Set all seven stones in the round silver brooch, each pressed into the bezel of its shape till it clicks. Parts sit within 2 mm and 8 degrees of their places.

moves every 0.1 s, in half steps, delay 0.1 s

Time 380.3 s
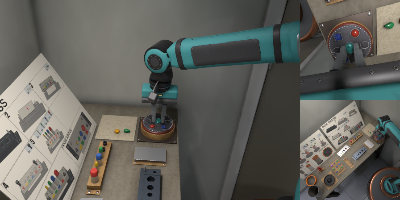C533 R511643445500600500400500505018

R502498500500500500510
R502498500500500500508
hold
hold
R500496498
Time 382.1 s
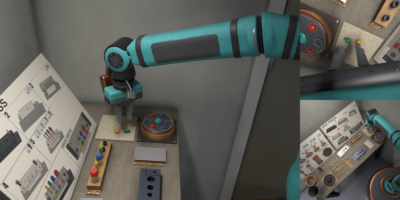C533 R481642441501600500421501439026

R483530496500466503500
R493516499500480503500
R499506499
hold
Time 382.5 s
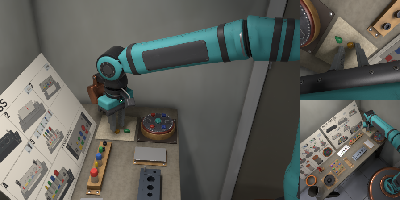C533 R477647440500600500434500425026

R502500499500500500500
hold
R502498499500500500496
R502500499
R502504499
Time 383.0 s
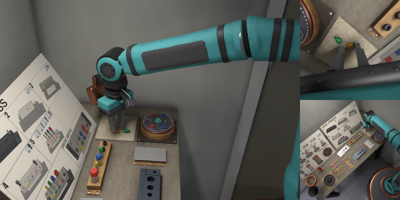C533 R477648440500600500434500424026

R503510500
R503512500
R503512500
R502508499
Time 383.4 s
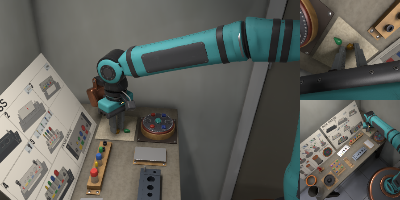C533 R477650440500600500434500424022

hold
hold
hold
R500498500500500500478
hold
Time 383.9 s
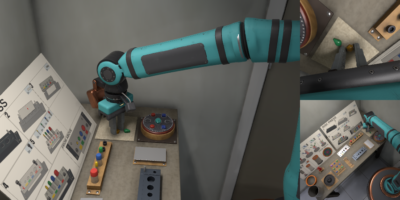C533 R477651440500600500434500424022

hold
hold
R503496500
R504486499
R508470501
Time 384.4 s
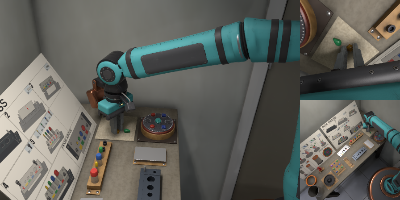C533 R477650440500600500434500424015

R524450503500498500500
R542436509500496500500
R571440515500490500500
R593452520500488500500
